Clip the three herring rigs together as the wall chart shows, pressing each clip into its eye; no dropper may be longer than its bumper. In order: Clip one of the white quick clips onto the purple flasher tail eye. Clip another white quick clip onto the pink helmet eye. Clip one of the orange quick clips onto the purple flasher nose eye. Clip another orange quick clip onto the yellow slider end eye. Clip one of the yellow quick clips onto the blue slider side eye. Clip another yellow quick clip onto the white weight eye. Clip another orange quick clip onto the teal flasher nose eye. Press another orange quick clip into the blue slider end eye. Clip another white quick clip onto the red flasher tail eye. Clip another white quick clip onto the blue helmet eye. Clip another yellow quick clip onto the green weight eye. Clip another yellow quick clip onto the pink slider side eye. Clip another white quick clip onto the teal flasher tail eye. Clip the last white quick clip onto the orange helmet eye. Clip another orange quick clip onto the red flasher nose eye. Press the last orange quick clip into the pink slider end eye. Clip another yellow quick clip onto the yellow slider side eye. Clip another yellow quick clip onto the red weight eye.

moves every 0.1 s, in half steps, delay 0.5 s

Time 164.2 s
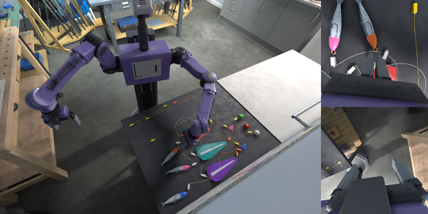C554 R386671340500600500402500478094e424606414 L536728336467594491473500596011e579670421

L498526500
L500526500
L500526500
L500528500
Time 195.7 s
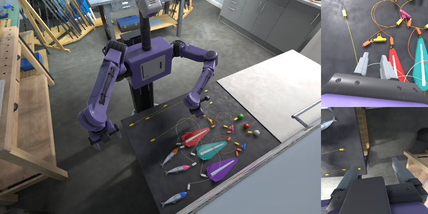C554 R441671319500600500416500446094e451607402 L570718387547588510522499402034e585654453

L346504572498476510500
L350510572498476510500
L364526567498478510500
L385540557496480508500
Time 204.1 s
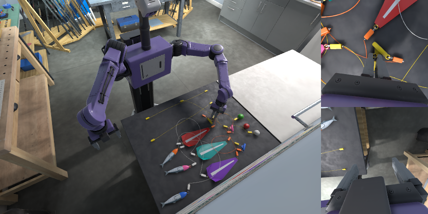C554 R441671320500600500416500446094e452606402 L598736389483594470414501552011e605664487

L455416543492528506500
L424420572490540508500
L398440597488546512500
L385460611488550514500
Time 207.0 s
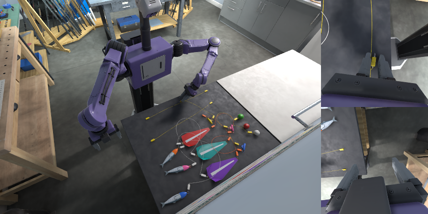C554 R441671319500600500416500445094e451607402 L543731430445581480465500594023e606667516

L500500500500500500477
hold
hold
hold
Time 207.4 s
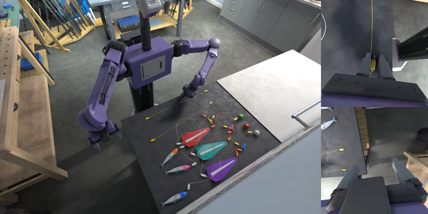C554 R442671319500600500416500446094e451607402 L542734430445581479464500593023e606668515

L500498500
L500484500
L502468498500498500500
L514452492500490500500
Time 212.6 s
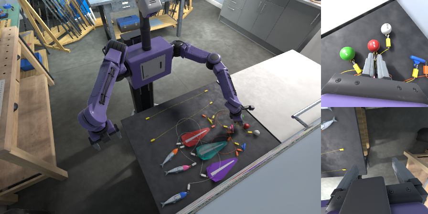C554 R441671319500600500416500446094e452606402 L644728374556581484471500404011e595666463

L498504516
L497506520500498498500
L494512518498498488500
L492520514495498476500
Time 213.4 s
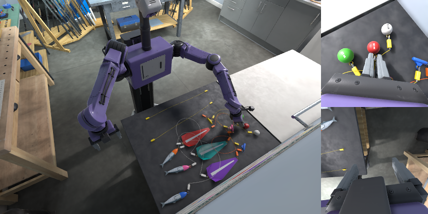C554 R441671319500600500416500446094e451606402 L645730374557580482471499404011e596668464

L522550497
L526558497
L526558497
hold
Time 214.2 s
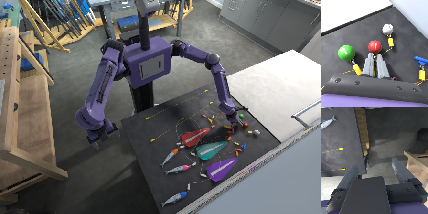C554 R440671320501600499416500446094e452606402 L644733375567572479471499404012e596670465

L510516502
L500492508
L498486508
L496488508502500502510
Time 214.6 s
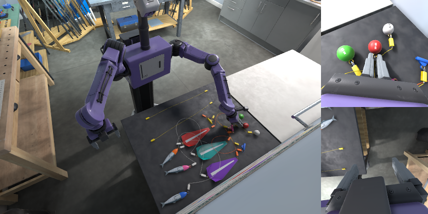C554 R440671320501600499416500446094e452606402 L644734375567572479471499404011e595670464

L496488506502500500507
L494484504500500500500
L498456502502500504500
L500420506502500510540
L495378524506498516540e515442534
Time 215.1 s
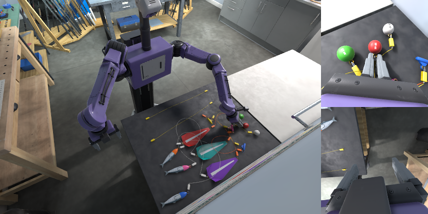C554 R442672319500600500416500445094e452606402 L645734375566573480471500404011e597668466

L485354548505498522540
L474352577507498526537
L465364603509500528500
L461390627509500528500
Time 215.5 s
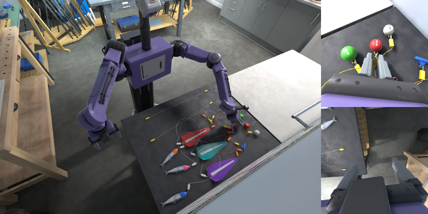C554 R441671319500600500416500446094e451606402 L644731376566573480471500404018e597667467

L454412647509500530500
L450436659509498530500
L446452667511498530500
L446470671511498530500
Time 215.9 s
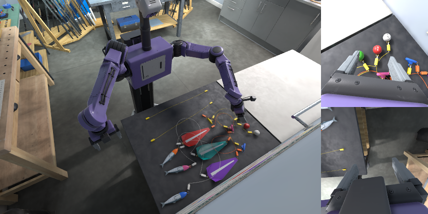C554 R441671319500600500416500445094e451606402 L642711382558579483472499404093e600657474

L444480673511498530500
L444490675511498530500
L444496675511498530500
L444498675511498532500
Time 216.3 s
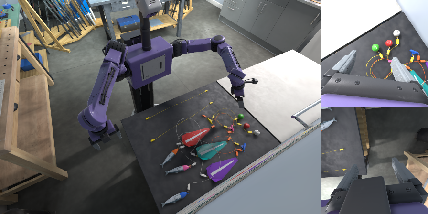C554 R442671319500600500416500446094e451606402 L636695402546588486472499404094e604649494

L444500675511498532500
L442500675509498532500
L444500671509498530500
L446500659509498528500e440580593
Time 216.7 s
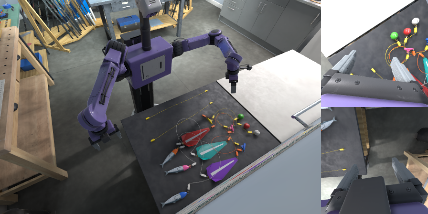C554 R441671319500600500416500446094e451606402 L628691429532594490473499404094e604651517

L452500643509498526500e436546584
L461500611507498520500e440518575
L474498581e453498553
L485498548506500506500
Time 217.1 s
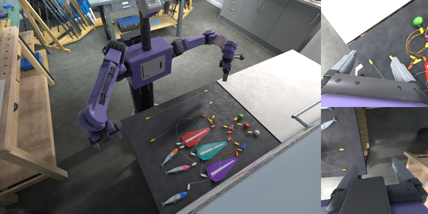C554 R441671319500600500416500446094e451606402 L619690456517598495473499404094e599664537

hold
hold
hold
hold
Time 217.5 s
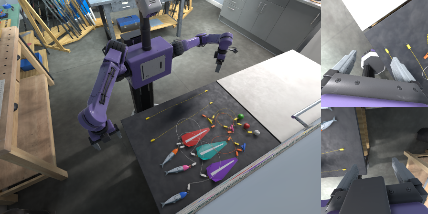C554 R441671319500600500416500446094e451607402 L612690478503600498474499403094e590675551

hold
hold
hold
hold
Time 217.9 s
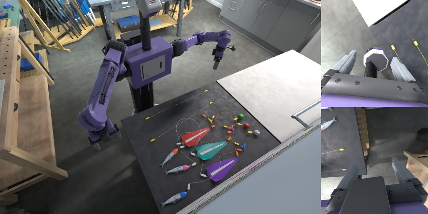C554 R441671319500600500416500446094e451606402 L610690484501600500474500403094e586674555

hold
hold
hold
hold
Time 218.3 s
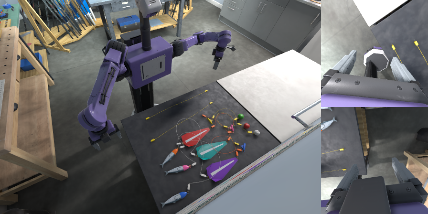C554 R441671319500600500416500446094e452606402 L610690484500600500474500403094e586674555

hold
hold
hold
hold
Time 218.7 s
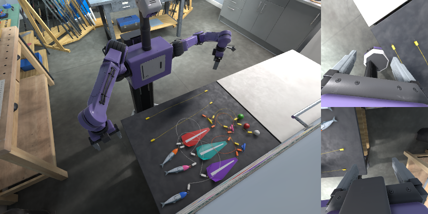C554 R441671319500600500416500446094e452606402 L610690484500600500474500403094e586674555

done
